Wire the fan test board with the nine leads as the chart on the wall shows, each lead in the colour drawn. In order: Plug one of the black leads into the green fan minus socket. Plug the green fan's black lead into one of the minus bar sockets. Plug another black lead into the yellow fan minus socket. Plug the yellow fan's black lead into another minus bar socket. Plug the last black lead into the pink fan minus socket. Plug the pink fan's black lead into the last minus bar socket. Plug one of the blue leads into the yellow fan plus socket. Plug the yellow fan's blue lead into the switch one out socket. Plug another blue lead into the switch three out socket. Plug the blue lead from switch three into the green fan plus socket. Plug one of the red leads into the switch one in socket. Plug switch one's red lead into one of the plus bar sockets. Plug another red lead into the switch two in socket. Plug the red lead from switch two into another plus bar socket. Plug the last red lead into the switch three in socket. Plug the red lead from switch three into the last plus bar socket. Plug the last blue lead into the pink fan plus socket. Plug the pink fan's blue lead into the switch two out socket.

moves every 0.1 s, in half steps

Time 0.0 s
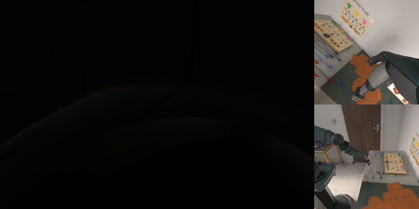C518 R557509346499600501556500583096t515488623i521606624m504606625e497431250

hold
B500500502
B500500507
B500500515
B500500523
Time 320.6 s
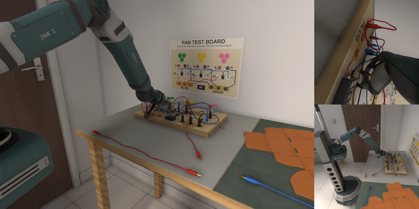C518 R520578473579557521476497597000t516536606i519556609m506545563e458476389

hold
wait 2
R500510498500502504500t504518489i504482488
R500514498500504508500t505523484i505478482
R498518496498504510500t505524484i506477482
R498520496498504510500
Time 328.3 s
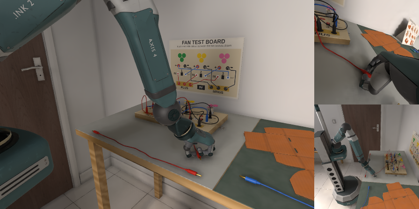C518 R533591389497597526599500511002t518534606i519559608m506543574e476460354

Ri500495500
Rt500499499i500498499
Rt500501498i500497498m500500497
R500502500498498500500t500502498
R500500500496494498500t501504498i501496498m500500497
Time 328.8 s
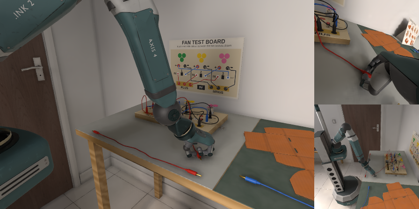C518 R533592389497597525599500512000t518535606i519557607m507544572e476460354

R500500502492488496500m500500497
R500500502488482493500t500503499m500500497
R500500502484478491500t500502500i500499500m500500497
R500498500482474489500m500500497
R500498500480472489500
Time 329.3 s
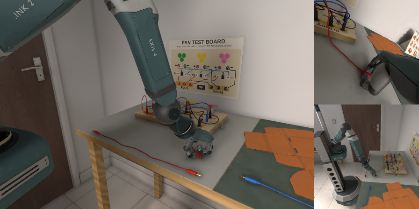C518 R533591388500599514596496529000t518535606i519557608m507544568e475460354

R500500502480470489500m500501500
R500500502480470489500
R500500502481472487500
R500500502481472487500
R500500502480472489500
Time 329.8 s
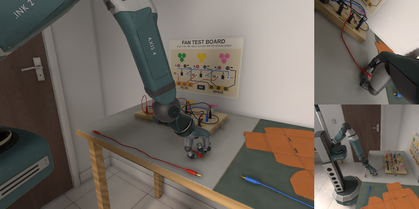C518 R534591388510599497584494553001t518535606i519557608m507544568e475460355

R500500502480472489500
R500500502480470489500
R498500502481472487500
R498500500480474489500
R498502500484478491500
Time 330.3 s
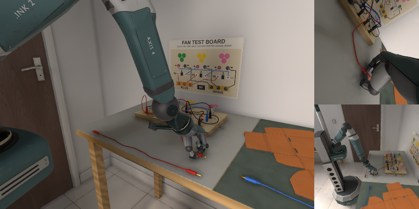C518 R534591388523596483567497574001t518535606i519557608m507544568e474460356

R500502500488482493500
R500502500492488494500
R500502500494492496500
Ri500497499
R500502500498498500500m500500499
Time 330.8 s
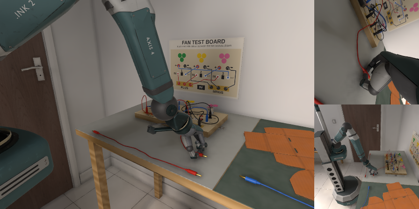C518 R534591388529593479559500581001t518535606i519557608m507544568e474460357

Rt500503499i501496499m500500498
Rm500500497
Rt500504498i501496498m500500497
Rt500507496i501493496m500500499
R498500500t501512494i502489494
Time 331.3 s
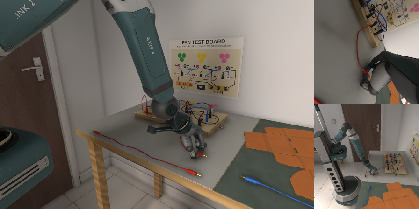C518 R534591388529593479559500581000t518535606i519556607m507544564e474460357

R500496500t501513493i502488493m500500499
R500492500t502512494i502489494
R500484500t501507497i499493496m500501498
R500474500t502505498i499494497
R500464500
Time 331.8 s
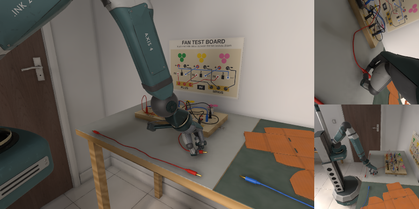C518 R534588388529593479559500581000t517536606i519556608m507545563e472457356

R500458500
R500464500
hold
hold
R502500500
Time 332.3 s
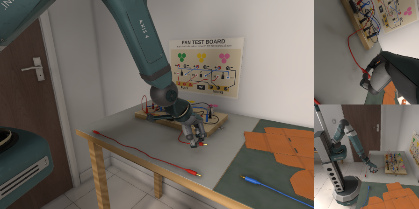C518 R534581388529593479559500581000t518536606i519556608m507545563e468453354

hold
R496488506504502500500
R489470518508504502500
R481446533514508503500
R472428549520510505500
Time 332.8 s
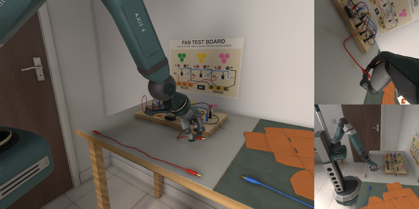C518 R532575392527595483561496579000t518536606i519556608m507545563e464449353

R465422563524510505500
R461426572524508507500
R459432576526508507500t501507497
R454436582526508509500t501508496i502492495
R452440584526506511500t501510496i502491495
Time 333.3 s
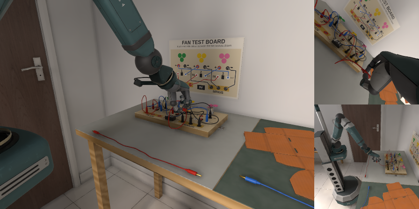C518 R522556410521598502568484571000t518536606i519556608m507545563e450441351

R452440584526506511500t501511495i502490494
R452442584526504511500t502512494i502488493
R452442584526504511500t502513493i502487492
R452442584525504513500
R452442584525506515500
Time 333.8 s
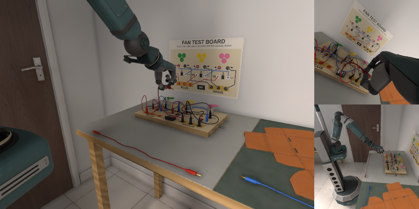C518 R510541433511596524573476563000t518536606i519556608m507545563e441438352

R452448584525506517500
R452458584527508519500
R455476576529510521500
R461496566529512521500
R467516557529514521500
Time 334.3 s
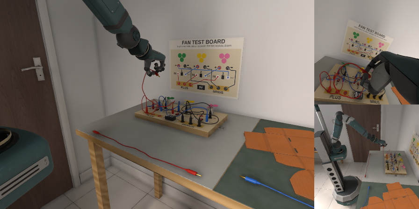C518 R499532452499590544581475552000t518536606i519556608m507545563e438439356

R472534549529514523500
R474544543529514523500
R476548537527514523500
R476550535527514525500t501509495i501490494
R478552535527514525500t501505498i500494497
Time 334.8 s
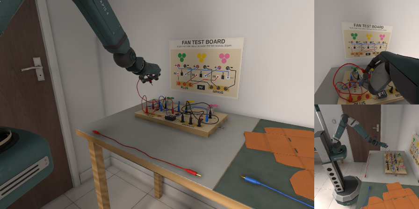C518 R492541464488575566592482536000t518536606i519556608m507545563e442445367

R478554537527512525500
R478560537527512525500
R483572531523510523500i501494496
R487586525519508519500
R489592516513504513500
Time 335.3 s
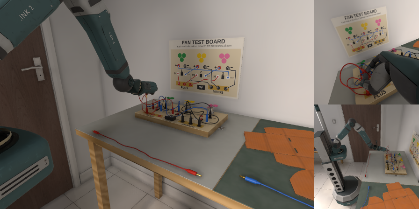C518 R487557474481554582597497524000t518536606i519556608m507545563e447459382

R496594506506502506500
R508578502502502502500
R524550503500504500500
R534526505500504500500
R534510503500504500500
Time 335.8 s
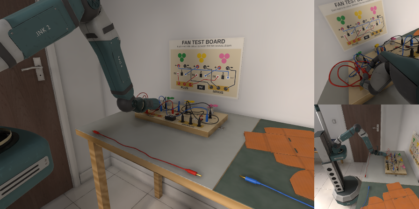C518 R489575476482550585598500521000t518536606i519556608m507545563e453473391

R526504503500504500500
R516500503
hold
hold
hold
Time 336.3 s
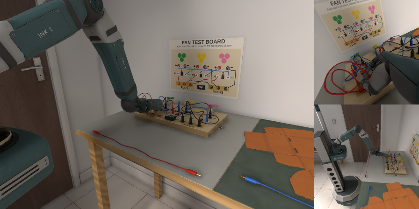C518 R493576477483550585598500519000t518536606i519556608m507545563e454474391

R500484498
R500468500
R500462500
R500470500
R500482500
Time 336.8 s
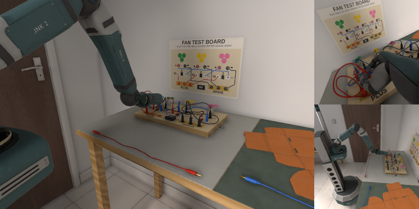C518 R493569477483550585598500519000t518536606i519556608m507545563e453469388

R500492500
hold
hold
hold
hold
hold
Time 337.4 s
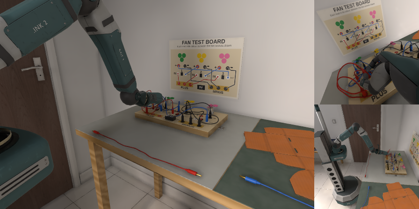C518 R493569477483550585598500519000t518536606i519556608m507545563e453469388

R502504508
R501508516500498500500
R501514514
R500516504
R500518500
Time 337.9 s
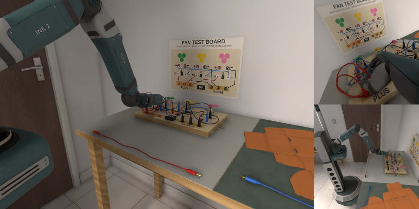C518 R493571479483550585598500520000t518536606i519556608m507545563e453471389

R500516500
R500518500
R500518498
R500518498
R500518498
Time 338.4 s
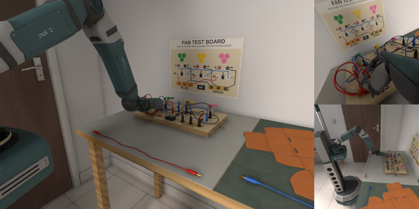C518 R493577479483550585598500520000t518536606i519556608m507545563e454475391

R500512492500500500500
R499502482
R497498474500502500500
R497500472
R495502472500502500500
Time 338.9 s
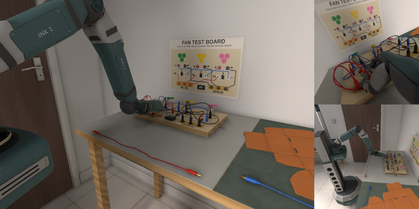C518 R493577474484550585598500519000t518536606i519556608m507545563e455474390

R495500474
R498498494
R501498516
R503500526500498500500
R503500524
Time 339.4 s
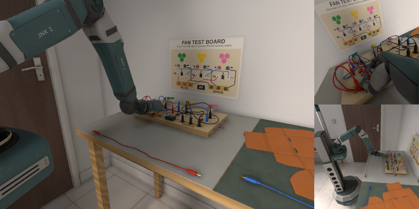C518 R493577475484550585598500519000t518536606i519556608m507545563e455474390

R503500516
R504500510
R502500506
R500500502
hold
hold
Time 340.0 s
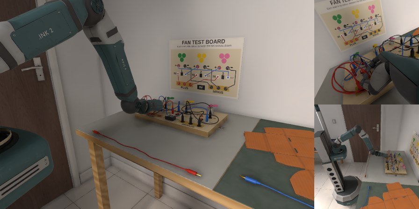C518 R493577477483550585598500519000t518536606i519556608m507545563e454475391

hold
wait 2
R504500494
R511500488500502500500
R517500481500504500500
R519500477500504500500
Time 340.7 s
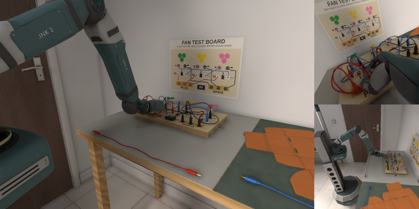C518 R496577474485550585599500517000t518536606i519556608m507545563e455475390

R517500477500504500500
R515500483500504500500
R502500498500500500500
R487500515500496500500
R479500525
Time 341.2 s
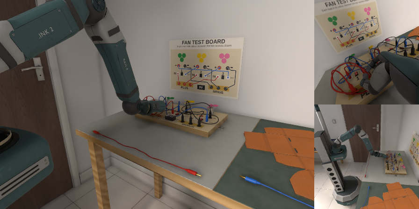C518 R497577473486550586599500516000t518536606i519556608m507545563e456474389

R481500523500496500500
R485498517498496500500
R489500512
R494500506500498500500
R498500502
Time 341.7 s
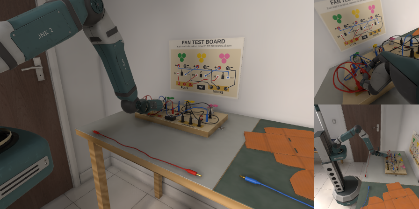C518 R493577477483550585598500519000t518536606i519556608m507545563e454475391

hold
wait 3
R500502500
R500504500
R500506500
R500506500
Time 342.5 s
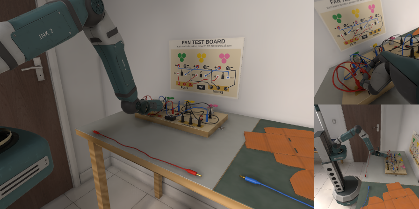C518 R493578477483550585598500519000t518536606i519556608m507545563e455476391

R500506500
hold
hold
Rt500506497i501493497
hold
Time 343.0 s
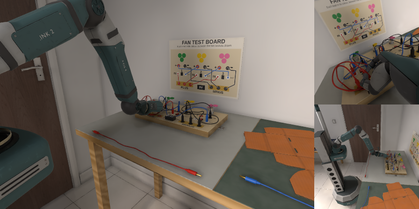C518 R493579477483550585598500519000t518536606i519556608m507545563e455476391

hold
R502500496t501507497
R502500492500500498500
R500500490
R500502492500500498500t501508496i502492495
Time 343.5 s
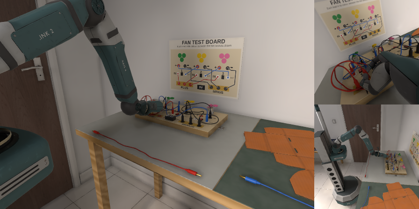C518 R493579476484550585598499519000t518535606i518556609m507545563e455476391

R500502492500500498500t501510495i502490494
R500502490500500496500t501512494i502489493
R500502490t501513493i502488492
R500504492500500498500t502514492i503486491
R502502492502500498500t501515492
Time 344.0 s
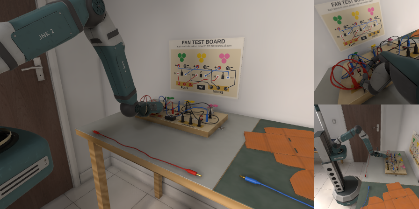C518 R494579474485550585598496519000t518535606i520556609m507545563e455476391

R502502492500500496500
R500504496494496492500
R498508498491494488500
R498508500491494488500
R500510500492494490500
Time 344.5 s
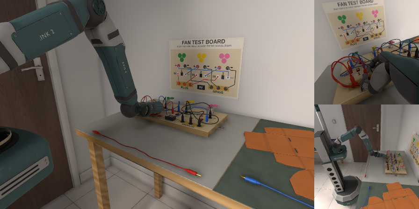C518 R494580473487555583597489523000t519535607i518556609m507545563e456476391

R500506500494496494500
hold
hold
Rt501518489i504483489
R500506500498498498500t501524483i505478483
R500508500496498494500t502525482
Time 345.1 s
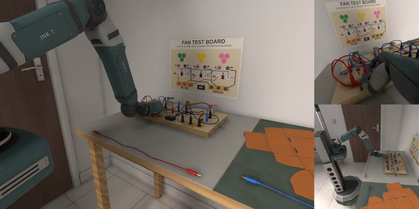C518 R494580473487557581596487525000t520535607i519556608m507545563e456476391

R498510498496496494500i505477482
R498512498494496494500
R498514500494496494500
R498516500494496494500
R498518500494496494500
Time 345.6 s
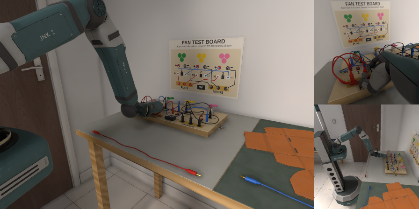C518 R494581474488561579594481528000t522536607i519555608m507545563e456477391

R498518498494496494500
R498518498
R498520498
R498522498
hold
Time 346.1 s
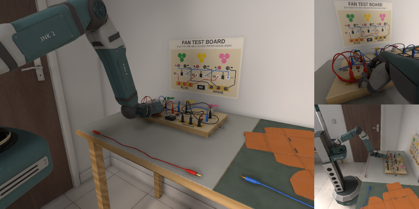C518 R494583474489562578593479530000t523536606i519555608m507545563e456478392

hold
R498508500498500500500t500524484i505478484
R500498500500500500500t498517489i503484489m500499503
Rt496505498i500498497m500499506
Rt495494501i499509500m500498508
